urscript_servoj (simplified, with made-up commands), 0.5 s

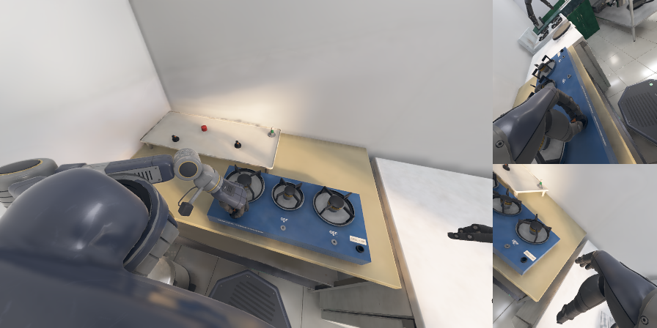R joints 86 57 -47 118 77 -103 -7, 366 -350 225, 0 0 -100, 94 34 0, 96, tips 15 -12 123, 21 106 124, 4 106 125, -13 107 122, -28 104 102. L joints 91 80 -109 130 92 -52 -40, 282 179 88, 0 0 -100, -30 95 0, 6, tips 14 -35 124, 24 -55 125, 6 -57 124, -10 -43 56, -22 -41 51. Torso joints 635. Base. Head 28 50. Camera 97 35 612, 57 30 -77, 47 -88 0
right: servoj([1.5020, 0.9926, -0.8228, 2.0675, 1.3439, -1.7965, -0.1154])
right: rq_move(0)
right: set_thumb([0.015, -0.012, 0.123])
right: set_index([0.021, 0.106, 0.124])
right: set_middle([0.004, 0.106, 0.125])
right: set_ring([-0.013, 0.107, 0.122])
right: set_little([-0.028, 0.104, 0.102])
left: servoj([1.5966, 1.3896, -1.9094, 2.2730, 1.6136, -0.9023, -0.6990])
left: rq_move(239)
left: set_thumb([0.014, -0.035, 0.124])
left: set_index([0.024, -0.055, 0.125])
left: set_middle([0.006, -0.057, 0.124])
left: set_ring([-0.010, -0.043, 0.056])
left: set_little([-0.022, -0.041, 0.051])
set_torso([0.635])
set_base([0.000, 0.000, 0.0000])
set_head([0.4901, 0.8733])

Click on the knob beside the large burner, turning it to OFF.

right: servoj([1.4993, 0.9996, -0.8177, 2.0673, 1.3495, -1.7991, -0.1102])
left: servoj([1.6036, 1.4062, -1.8948, 2.2796, 1.6369, -0.9129, -0.7048])
left: rq_move(255)
left: set_thumb([0.017, -0.053, 0.118])
left: set_index([0.022, -0.048, 0.122])
left: set_middle([0.006, -0.050, 0.121])
left: set_ring([-0.011, -0.044, 0.055])
left: set_little([-0.021, -0.041, 0.051])
set_torso([0.633])
set_base([0.000, 0.000, -0.0001])
set_head([0.4871, 0.8729])
